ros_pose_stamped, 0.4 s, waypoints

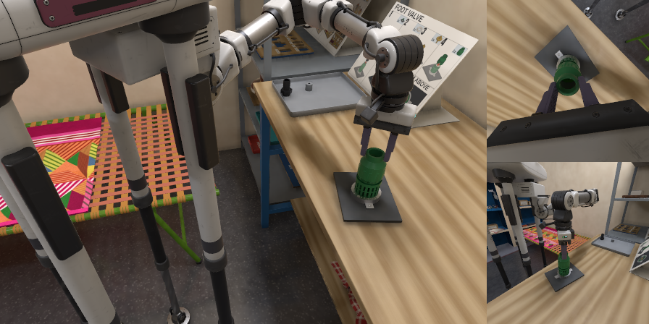R 452 -352 139, -1 -1 -100, -26 96 -1, 40. Base. Camera -198 -593 621, 55 56 -62, 69 -72 -4
pose: {position: {x: 0.4519, y: -0.3525, z: 0.1388}, orientation: {x: 0.133, y: -0.991, z: 0.004, w: 0.005}}
gripper: {position: 0.0396}
base: {forward: 0.0000, left: 0.0000, turn_left: 0.000}

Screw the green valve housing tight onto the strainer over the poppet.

pose: {position: {x: 0.4520, y: -0.3525, z: 0.1335}, orientation: {x: 0.133, y: -0.991, z: 0.004, w: 0.004}}
gripper: {position: 0.0297}
base: {forward: -0.0001, left: -0.0001, turn_left: 0.000}
